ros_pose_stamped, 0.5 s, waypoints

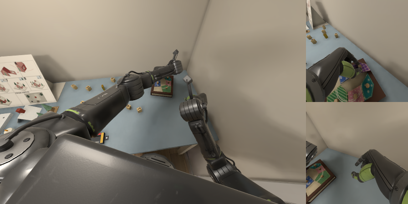R 455 -72 162, 52 33 -79, 52 -85 -1, 12, tips 15 28 124, 15 66 126, 6 44 75, -10 40 66, -21 40 59. L 686 143 73, 49 3 -87, 5 -100 0, 1, tips 16 -35 124, 16 -58 126, 7 -45 63, -10 -43 56, -22 -42 51. Base. Camera 92 20 608, 53 16 -83, 28 -96 0
right_pose: {position: {x: 0.4554, y: -0.0722, z: 0.1622}, orientation: {x: -0.911, y: -0.253, z: -0.311, w: 0.093}}
right_gripper: {position: 0.0119}
right_thumb: {thumb_x: 0.0152, thumb_y: 0.0278, thumb_z: 0.1244}
right_index: {index_x: 0.0151, index_y: 0.0656, index_z: 0.1259}
right_middle: {middle_x: 0.0062, middle_y: 0.0438, middle_z: 0.0745}
right_ring: {ring_x: -0.0097, ring_y: 0.0400, ring_z: 0.0661}
right_little: {little_x: -0.0211, little_y: 0.0395, little_z: 0.0590}
left_pose: {position: {x: 0.6864, y: 0.1430, z: 0.0735}, orientation: {x: -0.966, y: -0.025, z: -0.256, w: 0.008}}
left_gripper: {position: 0.0008}
left_thumb: {thumb_x: 0.0162, thumb_y: -0.0354, thumb_z: 0.1241}
left_index: {index_x: 0.0163, index_y: -0.0578, index_z: 0.1255}
left_middle: {middle_x: 0.0069, middle_y: -0.0446, middle_z: 0.0631}
left_ring: {ring_x: -0.0104, ring_y: -0.0427, ring_z: 0.0562}
left_little: {little_x: -0.0219, little_y: -0.0419, little_z: 0.0513}
base: {forward: 0.0000, left: 0.0000, turn_left: 0.000}

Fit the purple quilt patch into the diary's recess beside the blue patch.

right_pose: {position: {x: 0.4556, y: -0.0725, z: 0.1620}, orientation: {x: -0.911, y: -0.253, z: -0.311, w: 0.092}}
right_gripper: {position: 0.0118}
right_thumb: {thumb_x: 0.0147, thumb_y: 0.0275, thumb_z: 0.1244}
right_index: {index_x: 0.0150, index_y: 0.0654, index_z: 0.1258}
right_middle: {middle_x: 0.0061, middle_y: 0.0439, middle_z: 0.0747}
right_ring: {ring_x: -0.0098, ring_y: 0.0399, ring_z: 0.0661}
right_little: {little_x: -0.0209, little_y: 0.0396, little_z: 0.0591}
left_pose: {position: {x: 0.6788, y: 0.1482, z: 0.0713}, orientation: {x: -0.967, y: -0.006, z: -0.256, w: 0.003}}
left_gripper: {position: 0.0000}
left_thumb: {thumb_x: 0.0156, thumb_y: -0.0408, thumb_z: 0.1228}
left_index: {index_x: 0.0170, index_y: -0.0520, index_z: 0.1239}
left_middle: {middle_x: 0.0069, middle_y: -0.0446, middle_z: 0.0652}
left_ring: {ring_x: -0.0107, ring_y: -0.0429, ring_z: 0.0566}
left_little: {little_x: -0.0213, little_y: -0.0415, little_z: 0.0518}
base: {forward: 0.0000, left: 0.0001, turn_left: 0.000}
